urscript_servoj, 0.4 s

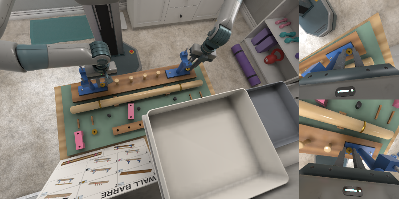R joints 88 21 -103 114 -97 88 -93, 499 -79 68, 0 -17 -99, 10 -98 17, 28. L joints 85 75 -98 111 -88 72 13, 496 432 70, 0 -17 -98, 36 92 -16, 27. Torso joints 652. Base. Camera 838 16 772, -27 18 -95, 25 96 11
servoj([1.5426, 0.3718, -1.8013, 1.9818, -1.6902, 1.5326, -1.6166]) # right
rq_move(200) # right
servoj([1.4787, 1.3133, -1.7155, 1.9382, -1.5340, 1.2577, 0.2336]) # left
rq_move(200) # left
set_torso([0.652])
set_base([0.000, 0.000, 0.0000])

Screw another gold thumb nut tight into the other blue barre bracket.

servoj([1.4984, 0.3767, -1.7522, 1.9757, -1.7106, 1.5808, -0.5231]) # right
rq_move(205) # right
servoj([1.4934, 1.3111, -1.7429, 1.9347, -1.5345, 1.2440, -0.7676]) # left
rq_move(206) # left
set_torso([0.653])
set_base([0.000, 0.000, -0.0003])
